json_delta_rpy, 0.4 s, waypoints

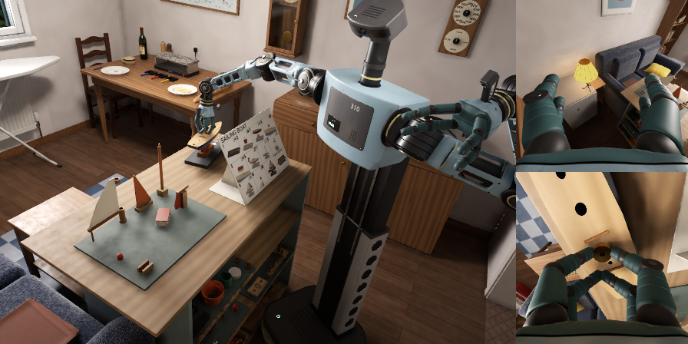R 305 -703 140, 10 3 -99, -25 97 0, 17, tips 18 -16 130, 19 17 130, -19 4 126, -19 -6 126. L 306 407 646, 94 -10 -33, -9 -100 2, 112, tips 19 66 131, 19 -66 131, -19 -66 131, -19 66 131. Base. Camera 900 751 924, -45 -71 -54, -87 49 8

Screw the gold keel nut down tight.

{"right": {"position": {"x": 0.6, "y": -2.7, "z": 0.2}, "rotation": {"roll": 0.0, "pitch": 0.0, "yaw": -8.5}, "grip": 0.02, "thumb": {"thumb_x": 0.9, "thumb_y": 23.1, "thumb_z": -11.0}, "index": {"index_x": -1.0, "index_y": -36.0, "index_z": -21.0}, "middle": {"middle_x": 0.0, "middle_y": -21.1, "middle_z": -14.0}, "ring": {"ring_x": 0.0, "ring_y": 22.6, "ring_z": -14.6}}, "left": {"position": {"x": -0.1, "y": 0.1, "z": 0.0}, "rotation": {"roll": -0.1, "pitch": 0.0, "yaw": 0.0}}}
